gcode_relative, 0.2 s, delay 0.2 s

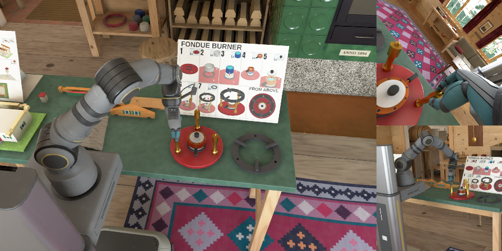R 285 -261 108, 1 0 -100, -99 -15 -1, 8, tips 13 25 104, 13 54 105, 5 37 55. Base. Camera -402 -422 936, 66 12 -74, 14 -99 -3

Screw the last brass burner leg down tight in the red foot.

G91 G1 X0.2 Y0.8 Z0.2 A0.3 B-0.2 C-0.7 S0.0
M100 (thumb) -0.4 -8.0 1.9
M100 (index) -1.3 8.1 2.0
M100 (middle) 0.0 1.0 -0.5
